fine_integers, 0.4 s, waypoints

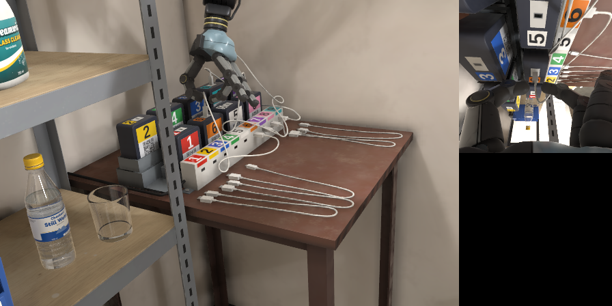R 778 -203 154, 4 42 -91, -99 11 1, 20, tips 0 -23 158, 30 122 160, 0 20 160, -30 125 156. Base. Camera 191 822 484, 43 -82 -37, -90 -43 -9
77802,-20313,15405,-18549,20870,4288,1986,0,-2279,15771,3034,12160,15977,0,2037,16042,-3034,12502,15636,0,0,0

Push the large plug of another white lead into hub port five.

77107,-21220,22344,-18550,20869,4297,2027,0,-2292,15825,3034,12511,15638,0,2050,16034,-3034,12420,15644,-3,0,-2
